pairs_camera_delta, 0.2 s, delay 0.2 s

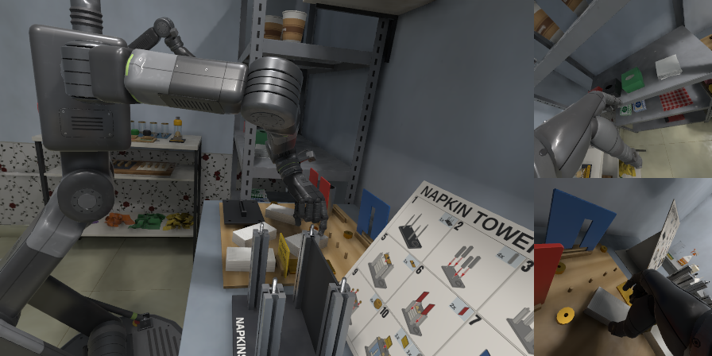R 111 125 742, -1 98 19, 60 15 -78, 44, tips 15 6 124, 15 88 125, 6 43 74, -10 41 66, -21 39 60. L -323 -411 1212, -9 95 30, -88 6 -46, 96, tips 15 12 123, 21 -106 124, 4 -106 125, -13 -107 122, -28 -104 102. Base. Camera 399, 9 -95 -30

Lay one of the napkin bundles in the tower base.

R: position x=+0 y=+0 z=-2 thumb thumb_x=+0 thumb_y=+0 thumb_z=+0 index index_x=+0 index_y=+0 index_z=+0 middle middle_x=+0 middle_y=+0 middle_z=+0 ring ring_x=+0 ring_y=+0 ring_z=+0 little little_x=+0 little_y=+0 little_z=+0 | L: position x=+0 y=+0 z=+0 rotation rx=+0.1 ry=+0.0 rz=+0.0 | base forward=+0 left=+0 turn_left=+0.0
